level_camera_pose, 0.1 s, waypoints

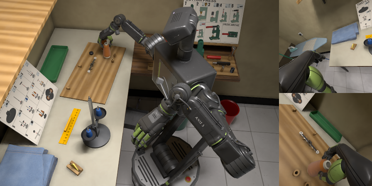R -209 1190 1475, 1 100 1, -100 1 -8, 36, tips 15 20 124, 24 70 125, 6 72 125, -9 40 58, -21 40 52. L 49 863 550, 0 100 1, 89 0 45, 96, tips 15 12 123, 21 -106 124, 4 -106 125, -13 -107 122, -28 -104 102. Base. Camera 1311, 2 75 66, 100 -2 0
R448797619501600501400501492036t500500500i500500500m500500500r500500500l500500500 L512716388500600501589500545096t500500500i500500500m500500500r500500500l500500500 B500500500

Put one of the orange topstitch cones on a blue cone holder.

R445786609501600501402501481020t501514497i499492498m500493498l500501499 L512716387500600500589500545096
